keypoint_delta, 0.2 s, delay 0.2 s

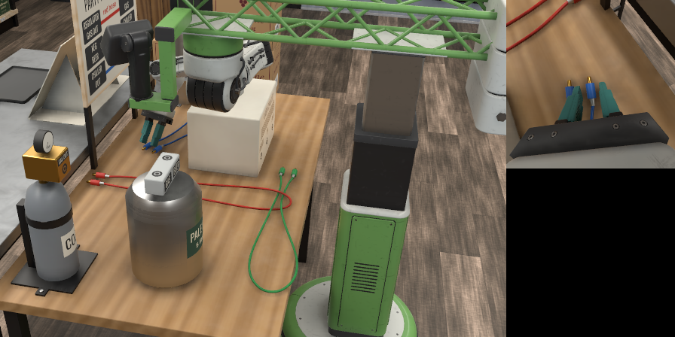R -312 992 1809, -29 82 -50, -87 0 50, 33. Base. Camera 1016, 1 52 86, 100 -3 0

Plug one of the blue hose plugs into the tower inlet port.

R500504500500500500500500501 B500500500
